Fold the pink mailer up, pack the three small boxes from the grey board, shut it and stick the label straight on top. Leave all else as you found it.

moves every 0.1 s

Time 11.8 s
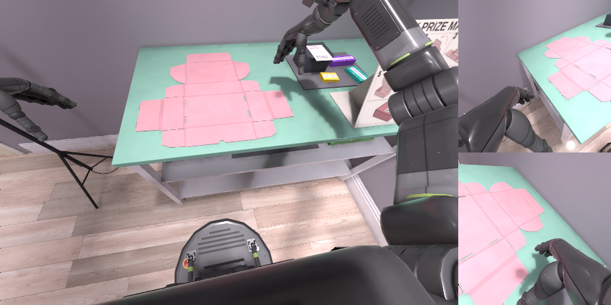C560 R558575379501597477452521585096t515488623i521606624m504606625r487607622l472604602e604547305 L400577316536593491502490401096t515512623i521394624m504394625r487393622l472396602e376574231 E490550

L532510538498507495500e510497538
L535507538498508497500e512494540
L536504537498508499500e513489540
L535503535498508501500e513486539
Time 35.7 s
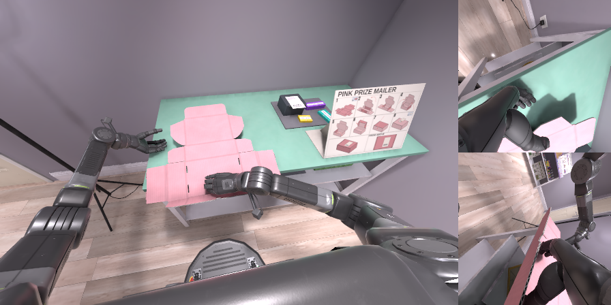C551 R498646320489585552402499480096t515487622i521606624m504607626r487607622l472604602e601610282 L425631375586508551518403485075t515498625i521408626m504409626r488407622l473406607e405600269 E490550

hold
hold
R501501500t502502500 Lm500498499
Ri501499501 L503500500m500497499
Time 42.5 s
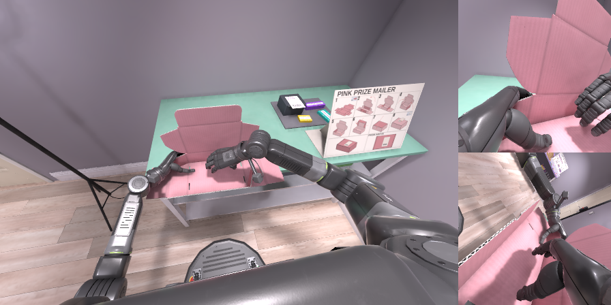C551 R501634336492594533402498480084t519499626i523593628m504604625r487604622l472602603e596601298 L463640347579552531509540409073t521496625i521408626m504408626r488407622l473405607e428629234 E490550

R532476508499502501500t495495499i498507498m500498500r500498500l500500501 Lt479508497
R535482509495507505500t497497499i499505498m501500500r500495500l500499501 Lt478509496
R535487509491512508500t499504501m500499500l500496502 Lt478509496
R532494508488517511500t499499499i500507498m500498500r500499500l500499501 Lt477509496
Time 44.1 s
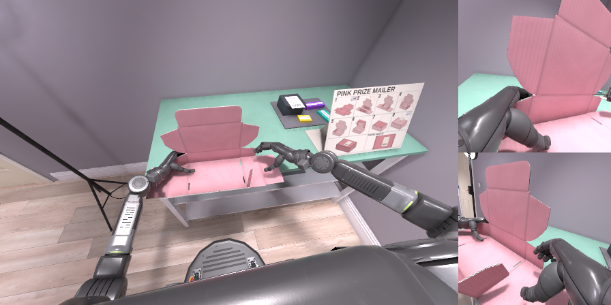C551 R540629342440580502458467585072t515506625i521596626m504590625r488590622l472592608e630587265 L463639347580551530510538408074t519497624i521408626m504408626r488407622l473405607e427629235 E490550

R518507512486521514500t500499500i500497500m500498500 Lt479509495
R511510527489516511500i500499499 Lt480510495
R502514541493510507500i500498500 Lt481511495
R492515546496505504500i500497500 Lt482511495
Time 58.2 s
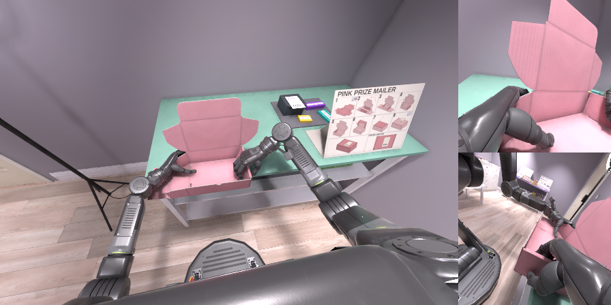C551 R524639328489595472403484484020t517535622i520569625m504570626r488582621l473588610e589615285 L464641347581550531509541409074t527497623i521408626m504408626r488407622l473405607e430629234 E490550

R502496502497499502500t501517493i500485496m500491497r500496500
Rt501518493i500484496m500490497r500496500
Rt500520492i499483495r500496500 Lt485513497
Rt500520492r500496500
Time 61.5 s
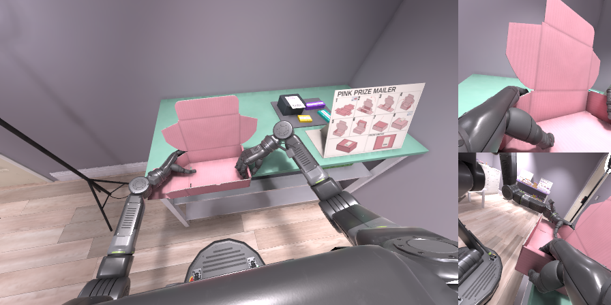C551 R525637328488595470403483484004t516540622i520559625m505558625r488562620l473588609e589615285 L464641347581549531509541409074t527497623i521408626m504408626r488407622l473405607e429629234 E490550

hold
Rr500499500
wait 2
R498503502497500503500t501520491i500490497
R498508503494499506500t500516493i500492497m500495498
R498511504494499506500t499513495i500494498m500497499
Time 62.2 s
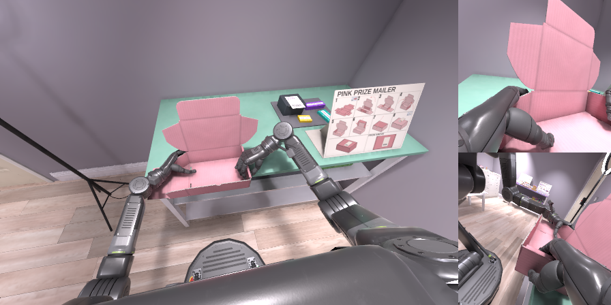C551 R525639328485593466404479484004t516539622i521559625m504558625r488561620l473588609e588615286 L464641347581550531509541409074t527497623i521408626m504408626r488407622l473405607e429629234 E490550

R498510503495499505500t499511496i500496499m500498499
R498511503t498510496i500497499r499501501l500501500
R498514502t498509497i500497499m500499500l500501500
R498517502t499507498i500494498m500498499l499501500
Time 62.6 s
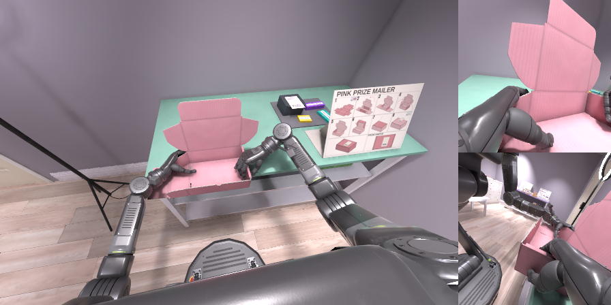C551 R524640329482592464405474482005t518539622i521559625m504558624r488562621l473590609e587615287 L464641347581550531509542410073t526496623i521408626m504408626r488407622l473405607e430629235 E490550

R498518501r500499500
Rt498507498
R499515500m500499500
Rt497507498r500499500
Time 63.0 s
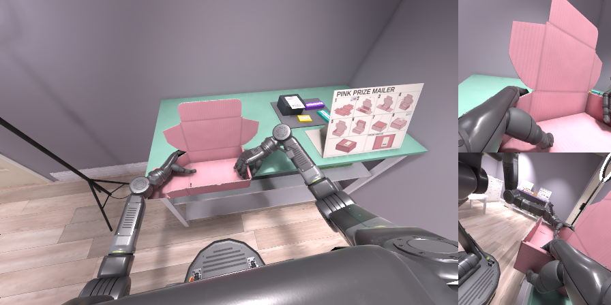C551 R524641330481592467405474481005t519537623i521557625m504557624r488561621l472590609e587615287 L464641347581550531509542410073t526496623i521408626m504408626r488407622l473405607e430629235 E490550

Ri500496499
hold
R500511500t498515495i499493497m500498499r500498499l500499500
R500505499t499524490i499487495m500495498r500497499
R501499499t499521492i499489496m500496498l500499500
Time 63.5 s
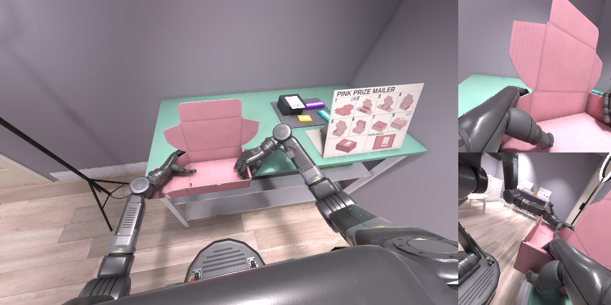C551 R524641330482592466405474481004t519537623i521557625m504556624r488559621l472589609e587615287 L464641347581549531509541409073t527497623i521408626m504408626r488407622l473405607e430629235 E490550

R501494500494502499500t499518493i500491496m500497498r500499500l500498501 Lt485513497
R500492500t500509497i500495498m500499499l500499500
R500493500t501500500i500500499m500499500r500501500l501500500
R501496501497502501500t502500499i500501500m500501500r500502500l500502499
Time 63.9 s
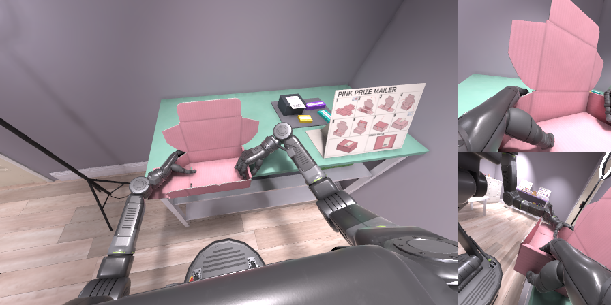C551 R524639328483592464405475483007t517535624i521557625m504556624r488558621l472587610e588615286 L464641346581549531509541409074t528497623i521408626m504408626r488407622l473405607e430629233 E490550

Rt502500499i500502500m500502500r500503500
Rt501499499i500502500m500503500r500504500l499505498 Lt485512497
Rt500498500i500502500m500503500r500504500l500505498
Rt500498500i500503500l500506498
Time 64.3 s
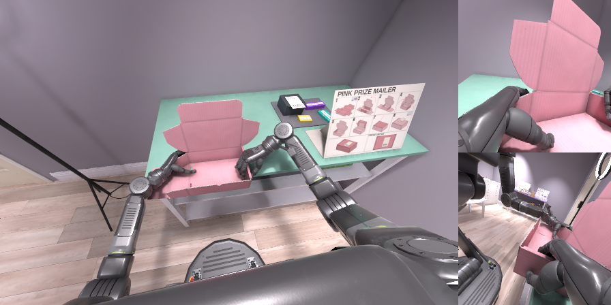C551 R525639328482591462405474485011t519534623i521560625m504559624r488562620l473588609e588615286 L464641347581550531509541409074t527497623i521408626m504408626r488407622l473405607e430629234 E490550

Rt500499500i500502500l500507498
Rt500501500l500505498
Rl499503499
R500496502502501501500t500501500m500501500r500501500l499501499
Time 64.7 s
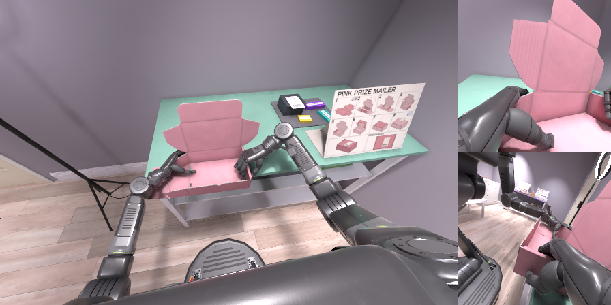C551 R525638328481591463405474485012t519534623i521562625m504561624r488564621l472593608e587615286 L464641347581550531509542410074t527497623i521408626m504408626r488407622l473405607e430629234 E490550

R500487504507502502500l499502499
R500480505510503503500t499497500i500503500m500504500r500502500l501500500
R499478505511503504500t498495501m500504500r500502501l501499501
R499477507509503503500t497492502i500506501m500507501r500505501l501499500
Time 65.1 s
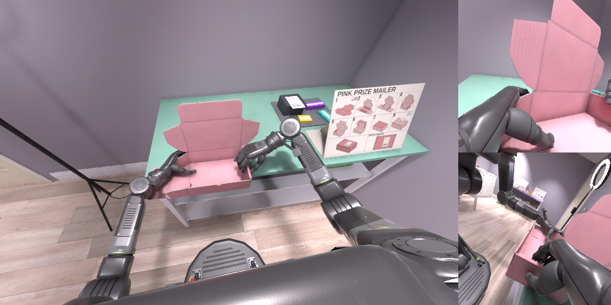C551 R524630331476594477405472485019t517531623i521565625m504565624r488566621l472593608e590615284 L464641347581550531509542410074t527497623i521408626m504408626r488407622l473405607e430629234 E490550

R498475509506502499500t498493501l500499500
R495476509504501496500t498492501i500506501m500506501r500506500l500502499
R489481507502500494500i500504500m500504500l500499501
R484487505501500494500t499495500i500504500m500504500r500503500l500499501
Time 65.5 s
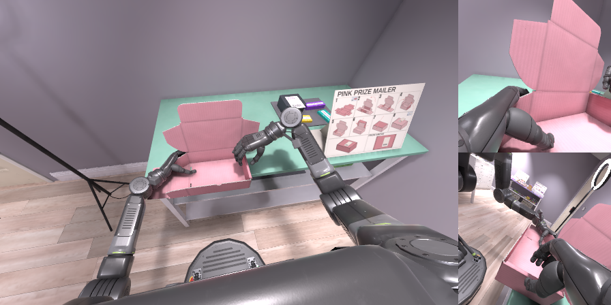C551 R521621334481597482404478485034t515522625i521571626m504571625r488572621l472593608e590612289 L464641347581550531509542410074t527497623i521408626m504408626r488407622l473405607e430629234 E490550

R479492502501500493500t500496500i500504500m500504500r500503500l500501500
R477496501501500492500t500496500i500504500m500504500r500503500l500503499
R475497500501500492500t500495500i500505500m500505500r500505500l500504498
R476498500500500492500
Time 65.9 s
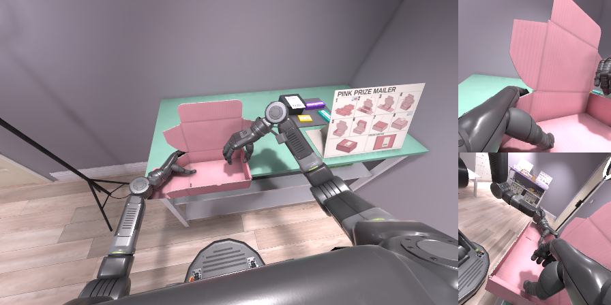C551 R512620334492598484402489484044t515517625i521576626m504577625r488577621l473595607e583609295 L464641347581550531509542409074t527497623i521408626m504408626r488407622l473405607e430629234 E490550

R476499500500500493500t500495500i500505500m500505500r500505500l500503499
R479504501500500494500r500504500l499504498
R483510502501500495500t500495500i500505500m500505500r500505500l499506498
R489519503501500496500
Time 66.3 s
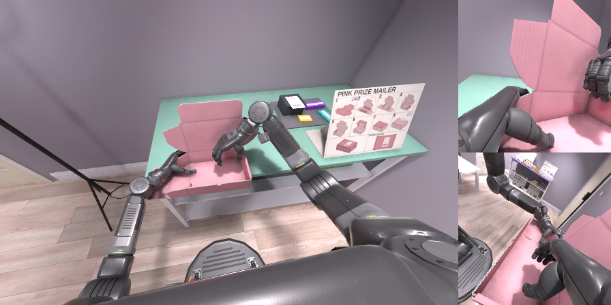C551 R505623334501599484401498484055t515512625i521582626m504582625r488582621l472598606e576608299 L464641347581550531509541409074t527497623i521408626m504408626r488407622l473405607e430629234 E490550

R495528505t500494500i500505500m500505500r500505500l500505498
R498535505i500504500m500504500r500504500e496511490
R499537505t500494500i500505500m500505500r500506500l500503499
R499534505i500504500m500504500
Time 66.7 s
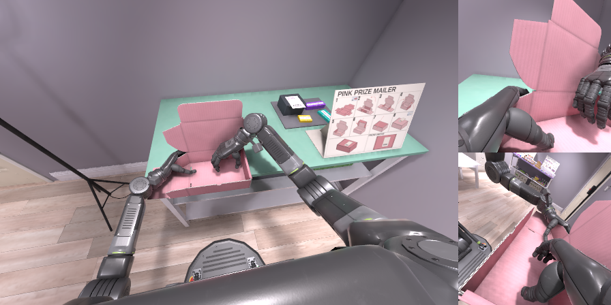C551 R504637336502599484401499484066t515506625i521587626m504587625r488588621l472601604e574611296 L464641346581550531509541409074t527497623i521408626m504408626r488407622l473405607e430629233 E490550

R500529504t500496500i500504500m500503500r500504500
R500522503m500502500l500499500
R500516502r500501500l500498501
R501514501l500497502
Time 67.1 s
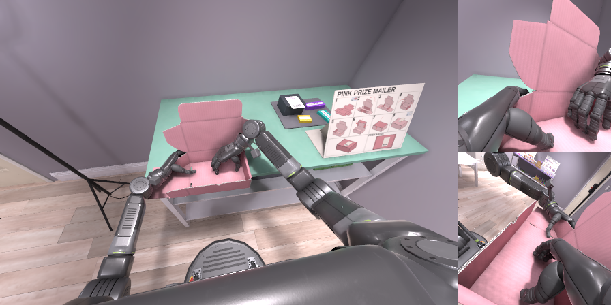C551 R503643337501599485401498484072t516503625i521590626m505588624r488591621l472601604e574613295 L464641347581550531509542410073t527496623i521408626m504408626r488407622l473405607e430629234 E490550

R502515500m499503501l500496502
Rt499501500
Rt499502500m498503502l500497501
Rl501496502
Rt498502500m498503503 L502509500t485514498i500498500m500498500r500498500l500499500
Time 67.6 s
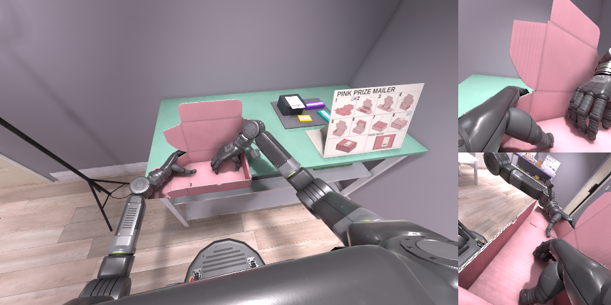C551 R503643338501599486401499484073t516502624i521590626m505589624r488591621l472597606e574613296 L464641347581549531509542410073t527496623i521408626m504408626r488407622l473405607e430629235 E490550

R503514500t498503500l500496502 L502498500
Rm498504503 L500488499499501501500t486509500i499500500m499500500r500501500l499500500
L487486495495504501500t491499501i500503500m500502499l499500500
Rm497504503 L473489490491507500500t497487502i500506500m500504499r500503500l500501501
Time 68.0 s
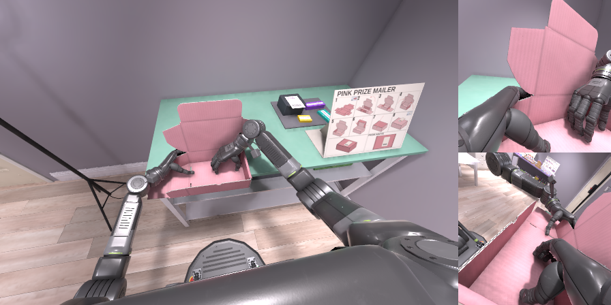C551 R503642337500599486401498484072t516503624i521590626m505590625r488591621l472592608e574613295 L463637345581551527507539408080t514503623i521408626m504408625r488407622l473407608e426628234 E490550

Rt497503501 L466493488490508499500t502476501i500510500m500506499r500502500
L466497488491506499500t502476499i500511500m500507500r500504500l500502501
Rt496504500 L468501488494504499500t500503500i500500499m500501501
Rt496504500m497505502 L473504488t499513500i500495500
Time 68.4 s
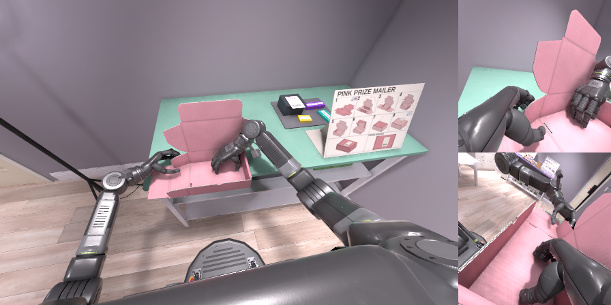C551 R503642337500599486401497484072t516502625i521590626m504589625r488591621l472592608e574613295 L449635339584553514499527404049t516480624i521418625m504414625r488411622l473409608e415624233 E490550

Rt497503500i500501500m498503502 L487504484
Rt499507501i500498500m499500501 L501502479499500500500
L510501477
Rm499500500 L515500479
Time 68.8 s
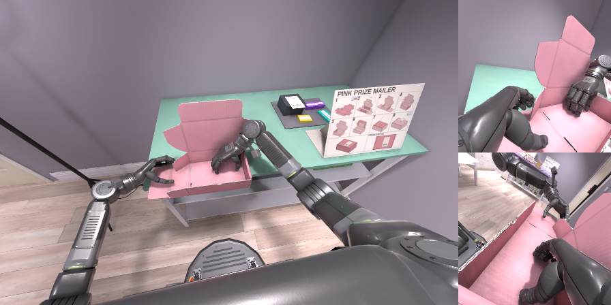C551 R503642337500599486401498484072t516503625i521589626m505589625r488591621l472592608e574613295 L448636330584553513498526404068t514494625i521410626m504412626r488411622l473409609e413624225 E490550

Rt499506500 L521500483i500502500
L528500486i500503500
L535501493
L539500500
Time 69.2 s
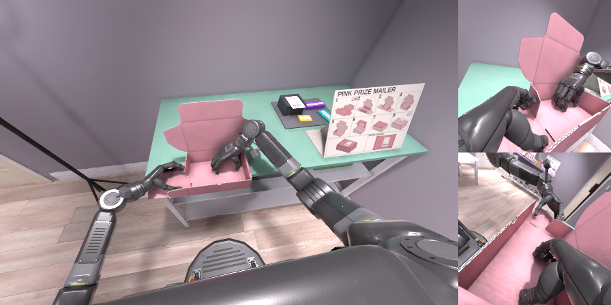C551 R503643337501599486401499484072t516502624i521588626m505589624r488591621l472592608e574613295 L458636324584553513499526404068t514495625i521412625m504412626r488411622l473409609e417625218 E490550

Rt499505501 L538500510i501502500
Rt499504501i500501500 L530500516
Rm499500502 L502500512
Rt499503500 L471500505t500499500m500501500r500501500l500501500
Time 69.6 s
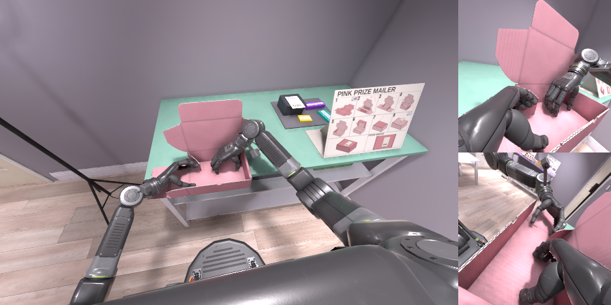C551 R503643337501599486401499484072t517503625i521589626m505589624r488591621l472592608e574613295 L468636327584552513498526404067t515495625i521414625m504412626r488411622l473409609e421627222 E490550

Rt499505500i500499500 L452500500
Rt499507500i500498500m499499501 L449499497t500498500i500501500m500502500r500502500l500502500
L449499494t501498500i499502500m500501500r500502500
Rt498506501i499500500 L452500490t501492500i499505500m500502500r500502500l500502500
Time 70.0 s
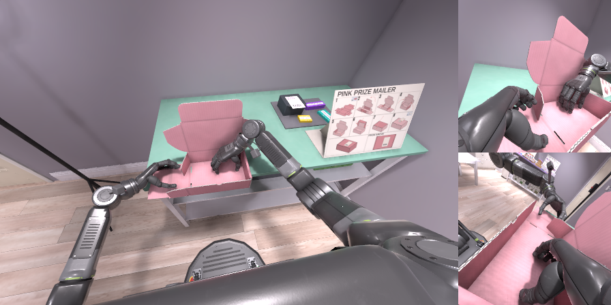C551 R503643337501599486401499484071t517502624i521588626m505589624r488591621l472592608e574613295 L451636326584553513498526404065t515494625i522415625m504413626r488413622l473411609e412623220 E490550

Rt498504501i500501500m499500502 L466501476t500499500i499500500
L484502461i500499500
Rt498503500i500501500 L501503455t500502500
Rt498506500i500499500 L514503460t500502500i500498500m500499500r500499500
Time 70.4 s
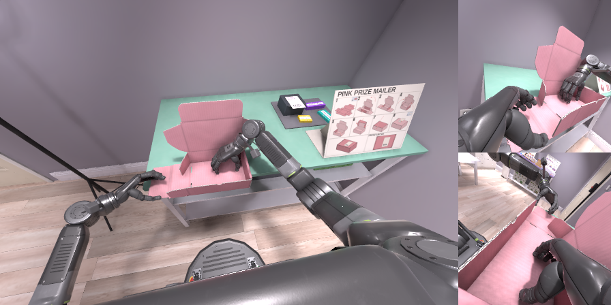C551 R503643337501599486401499484072t517502625i521588626m505589624r488591621l472592608e574613295 L439637311584553513498526404061t515491625i521416625m504415626r488414622l473413609e410620206 E490550

Rt499509500i500498500m499499501 L527502480t500501500l500500501
L534501501i500499500
Rt499507501i500500499m499500502 L523500518l500499500
Rt499505501i500501500 L507500526
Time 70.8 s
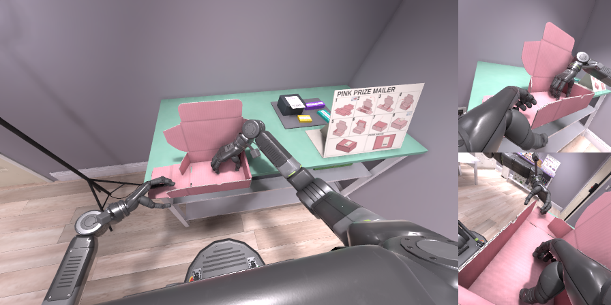C551 R503643338501599486401499484070t517503624i521587626m505590624r488591621l472592608e574613296 L450637308584553513498527404063t515492625i521414625m504414626r488413622l473412610e414621203 E490550

Rt498504500i500502500 L500500529
Rt498503500 L500500529
L502500527
Rt498503500i500501500 L504500527t500501500i500498500m500499500r500499500l500499500
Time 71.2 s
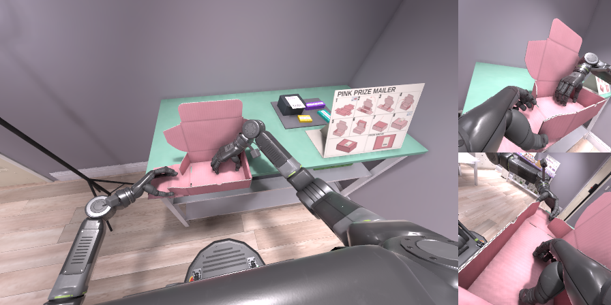C551 R503643338501599486401498484072t517502624i521588626m506589624r488591621l472592608e574613295 L450637319584552513498526404064t515493625i521414625m504414626r488413622l473411609e414623214 E490550

L511500526
Rm499501501 L516500523
L513500515
hold
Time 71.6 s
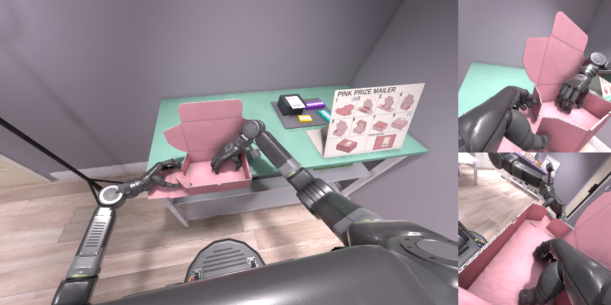C551 R503643337501599486401499484072t517502624i521589626m506589624r488591621l472592608e574613295 L454637327584553513498526404067t515494624i521413625m504413626r488413622l473410609e415625222 E490550

hold
Rt498502501
hold
hold
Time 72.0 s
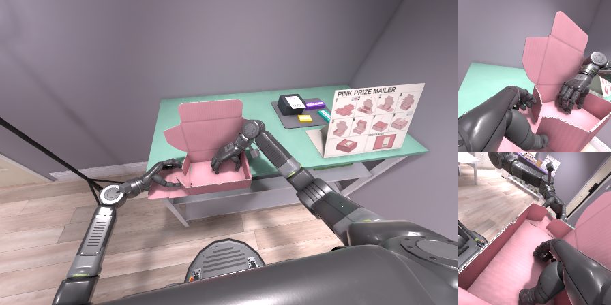C551 R503643337501599486401499484072t517502624i521589626m506589624r488591621l472592608e574613295 L454637328584553513498526404067t515494624i521412625m504413626r488413622l473410609e415625222 E490550

hold
Rt498505500i500499500 L502501504
Rt499507500i500498500m498500502 L503502504t501499500
hold
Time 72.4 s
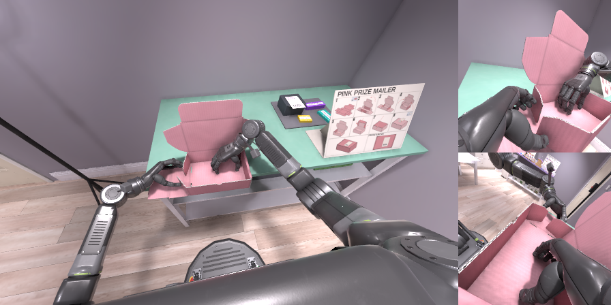C551 R503643337501599486401499484071t517502624i521588626m505589624r488591621l472592608e574613295 L455637328584553513498526404066t515494624i521412625m504413626r488413622l473410609e416625223 E490550

Rt498506500 L501501502t500498500
Rt498505501i500501500
Rt498504501
Rm499500502 L502500503t500501500i500498500m500497500r500497500l500498499
Rt499503500i500501500 L509499505500499501500t500502500
Rt499505500 L518498506500498502500
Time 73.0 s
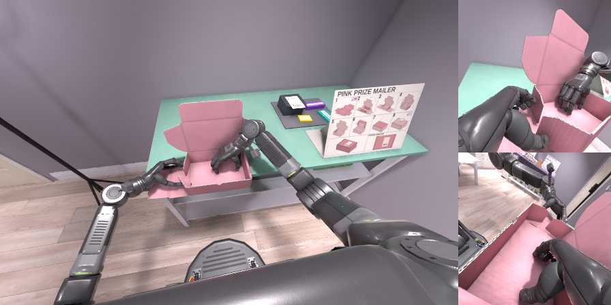C551 R503643337501599486401499484072t517502625i521588626m505589624r488591621l472592608e574613295 L456637329584553513499526404069t515495624i521411625m504411626r488410622l473411609e416625223 E490550

Rt499507500i500499500m499500501 L524497504499497502500t500505500i501495500m500496500r500496500l499494498e512505498
Rt498506500 L525497501499496502500i501496500m500498500r500498500l499495498
Rt498505500 L526498500500497502500t501508500i501492500m500495500r500495500l499493497
Ri500501500m499500502 L526499500t502505500i501495500m500498500r500498500l499497499
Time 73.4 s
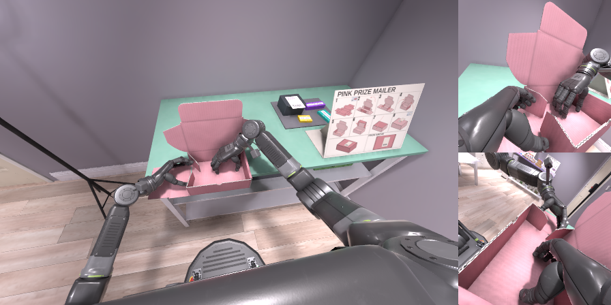C551 R503643337501599486401499484071t517502624i521588626m505589624r488591621l472592608e574613295 L465636329581556517502526403077t514499624i521407626m504408626r488407622l473407607e421627222 E490550

Rt498503501 L525500501t502510499i501491499m500494500r500494500l500495498
L524500501m500496500r500496500
L523500500t502510498i500493499m500493499r500493500l500495498
Rt498503500m498501501 L521500500t502506499i500495499m500496500r500497500l499497499
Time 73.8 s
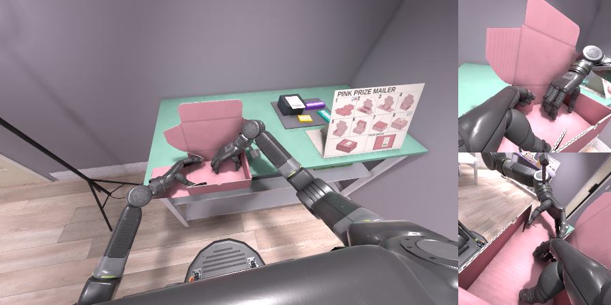C551 R503643337501599486401499484072t517502625i521589626m506589624r488591621l472592608e574613295 L475636329581556517502526404094t515508624i522398625m504402626r488401622l473402605e426629222 E490550

Rt498504500 L512501508499497500500t502508498m500492500r500494500l499495498
Rt498505500i500499500m499500501 L504501516499495500500t502507498i499500501m500493500r500496500
L500501515500495500500m500494499
Rt499504501m499500502 L498500507500498500500t501499500i500504501m500499499r500502500l500501501
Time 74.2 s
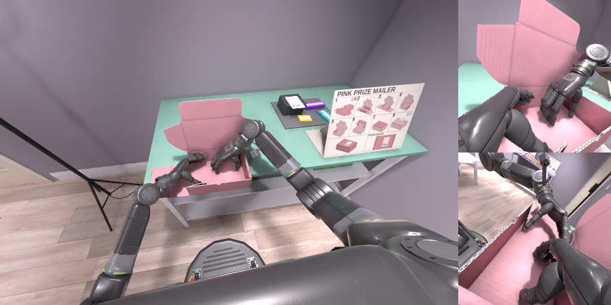C551 R503643338501599486401499484071t517503624i521588626m505589624r488591621l472592608e574613295 L478636333580556521507526404096t516516622i521395625m504397626r488397622l472397603e430630225 E490550

Rt499503500i500501500 L489500500500501500500t500494502i500501500m500497499r500500499l500499500
L479500496500503500500t499485504i500501500m499500500r499504499l500503502
Rt498502500 L473501493500503500500t499477504i500503501m499504500l500503502
L472501491499503500500t500470503i500508502m500508501r500503500
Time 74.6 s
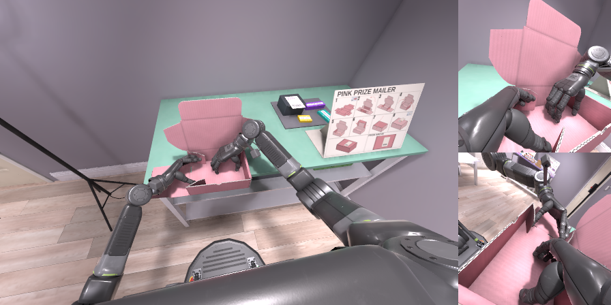C551 R503643337501599486401498484072t517503624i521589626m505589624r488591621l472592608e574613295 L473636331581556519505526404091t515505625i521402627m504397625r487400621l472399604e424628223 E490550

L471500490t501469499i500511502m500508500
L469500490t501477497i500511501m500507500r500502500l500501501
L469499487497498498500t501482495i500511500m500514499r500504500l500502501
L469497484493494495500t499518499i500502497m500509500r500513500l500511504
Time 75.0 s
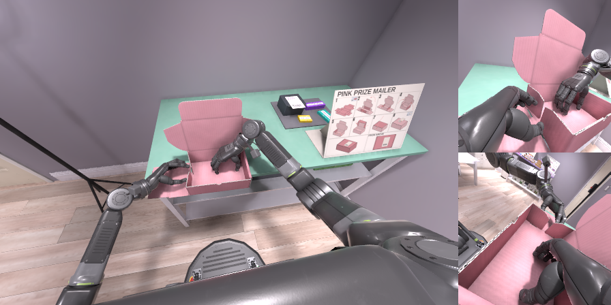C551 R503643337501599486401498484072t517502624i521589626m505589624r488591621l472592608e574613295 L458636325581555517504524403041t516468624i521417628m504409626r487403621l472402606e416625217 E490550

L469495479489489492500t499528501i500494497m500501500r500507500l500506502e494493469
L469493474487485489500t499520501i500498498m500502500r500509500l500508502
L471495467489485485500t500511500i500496499m500498500r500500501l501500500
L473498460493487483500r500499500l501501501
